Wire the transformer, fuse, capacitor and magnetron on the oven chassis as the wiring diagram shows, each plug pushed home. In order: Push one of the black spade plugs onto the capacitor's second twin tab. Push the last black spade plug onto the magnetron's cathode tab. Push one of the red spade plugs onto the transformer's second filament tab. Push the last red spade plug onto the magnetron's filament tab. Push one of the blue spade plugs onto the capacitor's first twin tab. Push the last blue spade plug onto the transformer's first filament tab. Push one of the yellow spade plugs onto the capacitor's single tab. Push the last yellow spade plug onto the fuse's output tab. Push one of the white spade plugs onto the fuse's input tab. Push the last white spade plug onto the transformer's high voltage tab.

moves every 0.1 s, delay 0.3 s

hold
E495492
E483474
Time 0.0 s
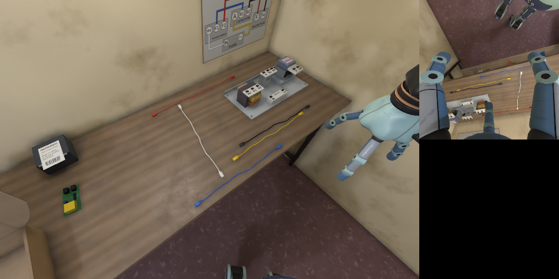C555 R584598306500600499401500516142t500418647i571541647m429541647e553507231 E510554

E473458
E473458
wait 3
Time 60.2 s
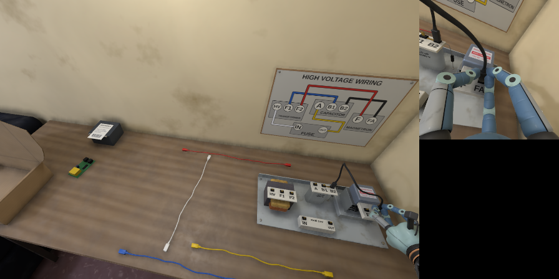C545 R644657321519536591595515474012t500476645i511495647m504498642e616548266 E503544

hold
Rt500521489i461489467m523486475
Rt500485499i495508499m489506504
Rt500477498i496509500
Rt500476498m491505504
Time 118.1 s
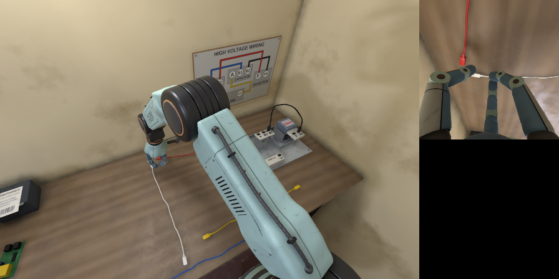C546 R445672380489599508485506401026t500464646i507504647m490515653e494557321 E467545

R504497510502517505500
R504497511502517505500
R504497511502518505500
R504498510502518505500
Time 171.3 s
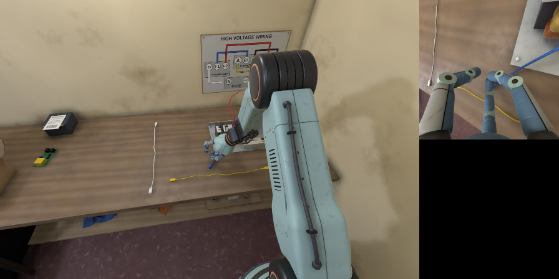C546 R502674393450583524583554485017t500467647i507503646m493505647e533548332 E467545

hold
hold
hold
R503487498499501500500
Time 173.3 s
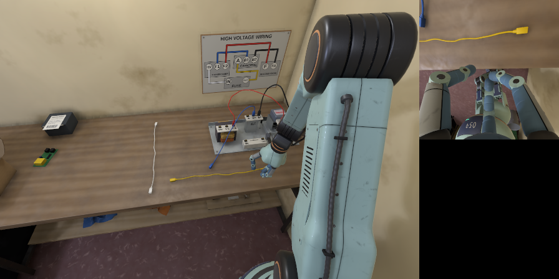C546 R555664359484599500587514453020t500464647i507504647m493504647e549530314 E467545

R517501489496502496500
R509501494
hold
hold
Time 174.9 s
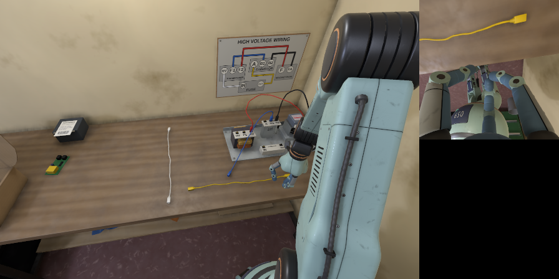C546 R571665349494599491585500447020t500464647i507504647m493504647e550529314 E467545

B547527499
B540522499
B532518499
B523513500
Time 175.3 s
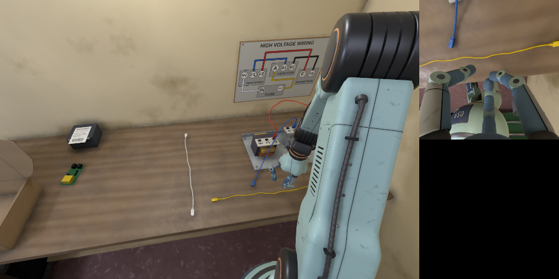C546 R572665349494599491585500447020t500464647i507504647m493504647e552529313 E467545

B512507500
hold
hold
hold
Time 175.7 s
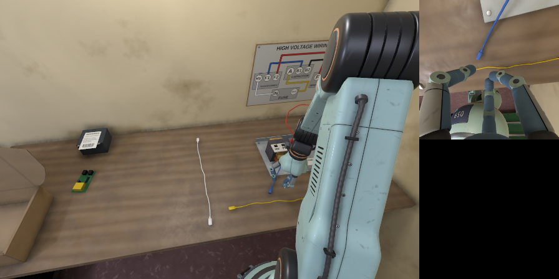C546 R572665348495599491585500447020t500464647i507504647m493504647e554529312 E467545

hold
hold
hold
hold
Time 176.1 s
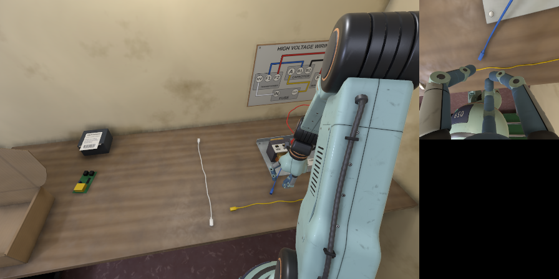C546 R571665349494599491585500447020t500464647i507504647m493504647e553529313 E467545

R495505500
R491511500
R494517500500499500500
R499519501
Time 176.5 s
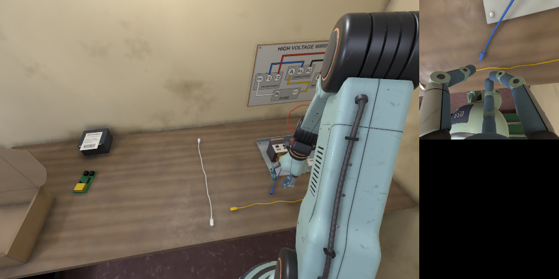C546 R571665349494599491585500447020t500464647i507504647m493504647e553530313 E467545

R500517502
R500513502
R500507500
hold
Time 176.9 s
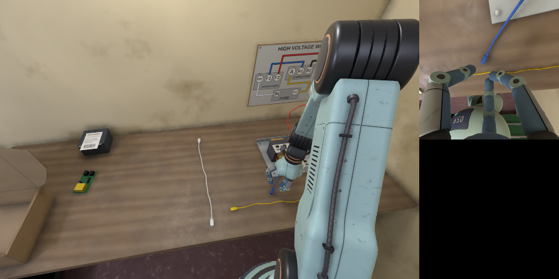C546 R569672349494599491585500448020t500464647i507504647m493504647e554534318 E467545

hold
hold
R501510504497499502500
R501520506495498503500
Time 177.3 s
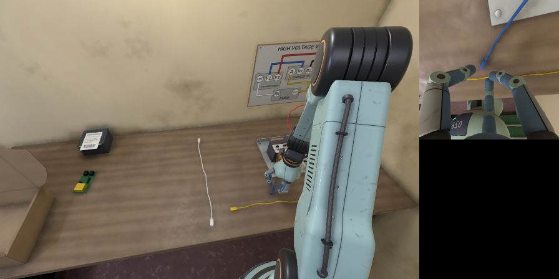C546 R569675349494599491585500448020t500464647i507504647m493504647e555535319 E467545

R501522505
R500518502499499501500
R500513500
R500508500
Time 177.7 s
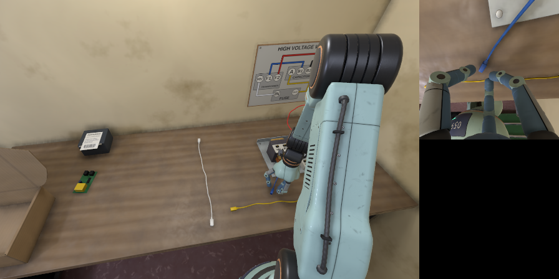C546 R569680350492599486586500449020t500464647i507504647m493504647e557541325 E467545

R500504500
Ri501500501
Rt500501500i501500502
R500502500t500502500i502500503
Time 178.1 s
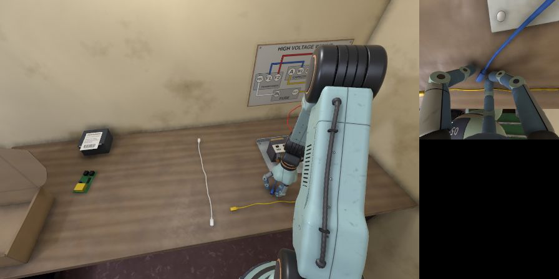C546 R569685351491599486587500450019t500464646i506504646m492504647e558544328 E467545

Rt500505500i497498501m504498500
hold
Rt500505500
Rt500505500
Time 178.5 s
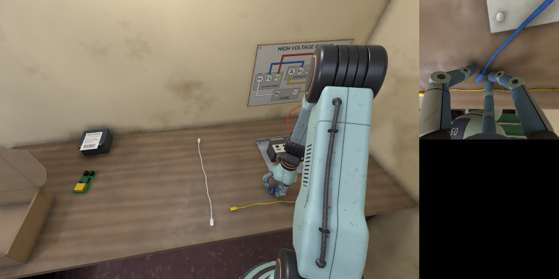C546 R570685351492599486586500450017t500466646i505503646m492504647e558544328 E467545

Rt500505500
Rt500505500
Rt500505500
Rt500505500
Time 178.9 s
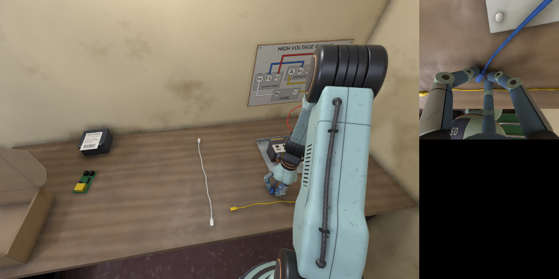C546 R570685351492599486586500450012t500473646i504503647m492503648e558544328 E467545

Rt500505500
Rt500505500
Rt500507497i490494493m514493492
R499500499t500522487i472484475m532483473
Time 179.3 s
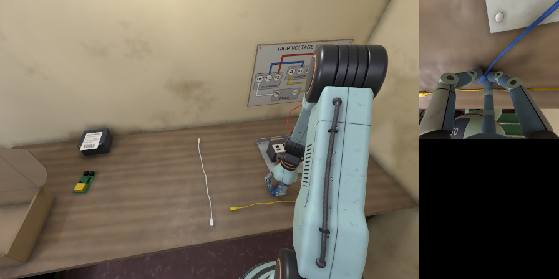C546 R570685351492599486586500450008t500478647i504503647m492503648e558544328 E467545

R499496499t500534476i460477453m543477451
R499489500t500535475i459477450m543477448
R500484500t500529481i464479460m539479458
R500481500t500525485i467481467m536481465
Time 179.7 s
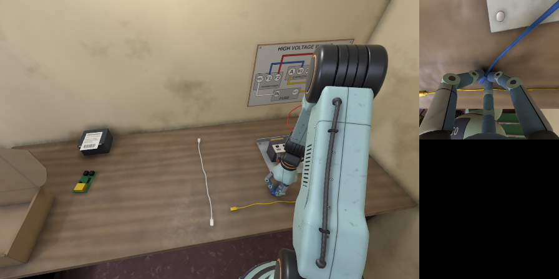C546 R570684351492599486586500450003t500482645i503502646m494502647e557543327 E467545

R500481500
R500488500
hold
hold
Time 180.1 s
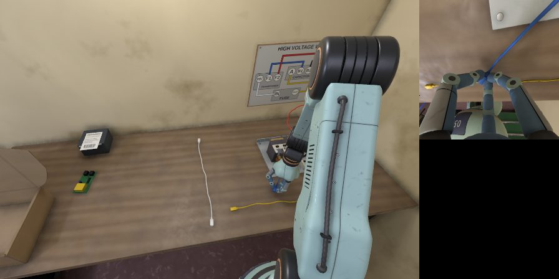C546 R569677351492599486586500450003t500482645i503502646m494502647e556540324 E467545

hold
hold
R500491501504503500500
R501483502508506499500
R502482503510509498500
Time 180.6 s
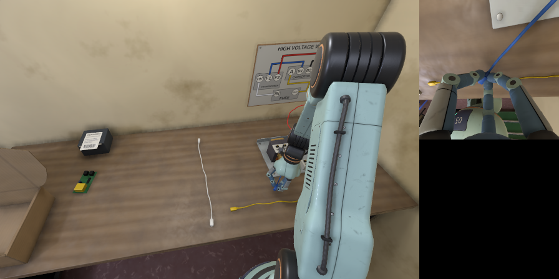C546 R569675351491599486586500450003t500482645i503502646m494502647e556538322 E467545

R502485506512511498500
R502488510514512497500
R502490512514511495500
R502489513513507493500
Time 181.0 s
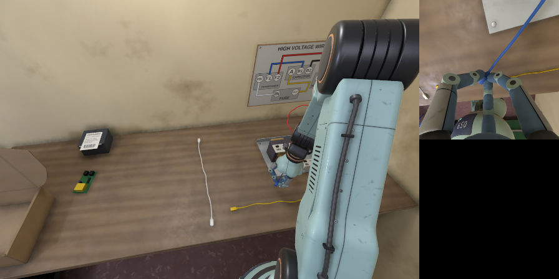C546 R570668353493600502579507440003t500482645i503502646m494502647e554530314 E467545

R502488515513503490500
R502489515512497488500
R502490514510493486500
R503490514508491486500
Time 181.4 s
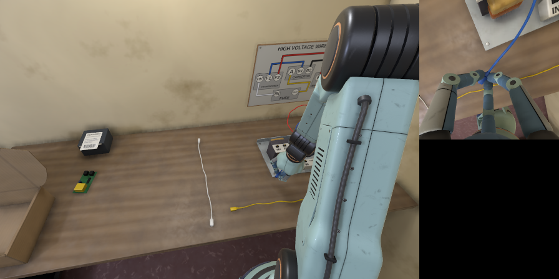C546 R571664360505597522573512433003t500482645i503502646m494502647e550526308 E467545

R502490516508491486500
R502490517509493485500
R502490518510496485500
R502490519511502487500
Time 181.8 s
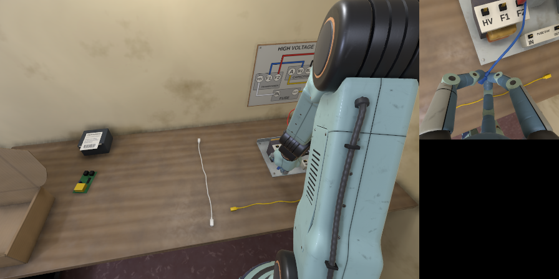C546 R573659366521591537583504444003t500482645i503502646m494502647e546525307 E467545

R502490519511508488500t500527483i466480464m538480461
R503490518510511488500
R503491518509512488500
R503492517508513488500
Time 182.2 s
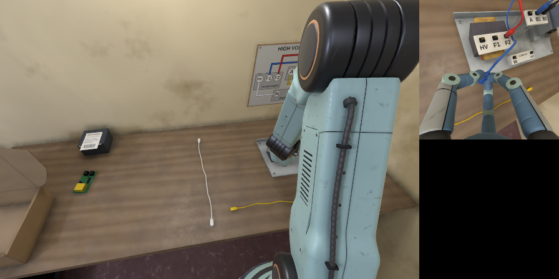C546 R575654375539578549581496442003t500482645i503502646m494501647e541526309 E467545

R502492517507513489500t500530480i463478458m541479455
R502492517507514489500t500533476i460477451m543477448
R503493517506515489500t500529481i464479460m540479457
R503494517505515490500t500526484i466480464m538480462
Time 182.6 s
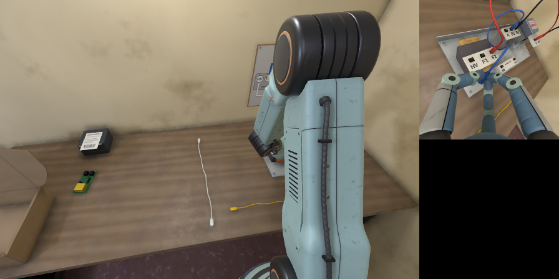C546 R577650383561563548568491427003t500482645i503502646m494501647e535531316 E467545

R503494516505516491500m538480461
R503495515506516493500t500525485i467481467m536481464
R504496515505517494500
R505498515505517495500
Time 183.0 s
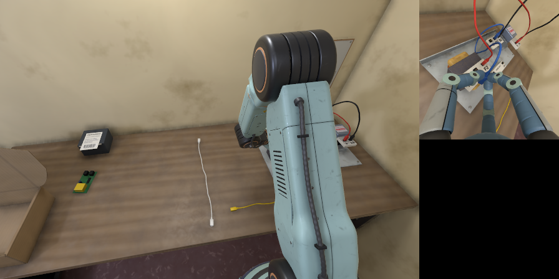C546 R579647390579549536547489413003t500483645i503502646m494502647e530540324 E467545

R505501514504517496500
R506506510503515497500
R507510506502512498500
R507512503500508499500
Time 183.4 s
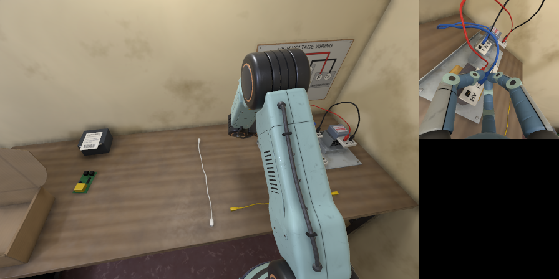C546 R581645395590541517522493403003t500483645i503502646m494502647e529550332 E467545

R507512502499505499500
R505508501500503499500
hold
hold
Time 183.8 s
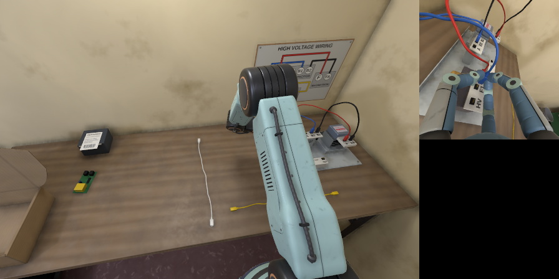C546 R584650397592539505508493401003t500483645i503502646m494502647e530559338 E467545

hold
hold
R497506498
R496512496
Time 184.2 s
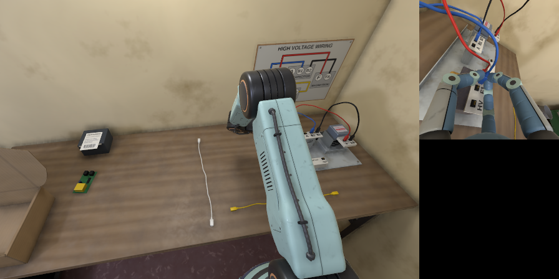C546 R584651397592539504507493400003t500483645i503502646m494502647e530560339 E467545

R499512496
R502509497
R503507498
R503505499
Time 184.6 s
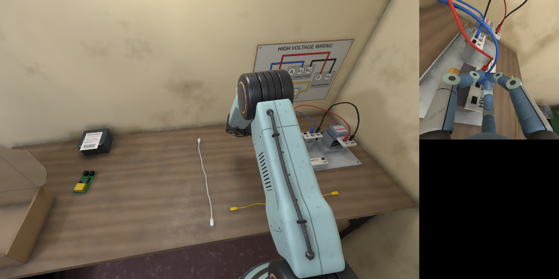C546 R584655396592538504507493400003t500483645i503502646m494502647e529562340 E467545

R503504499
R501503499
R498504500t500528482i464479461m539479458
R497505501t500531478i462477454m542478451
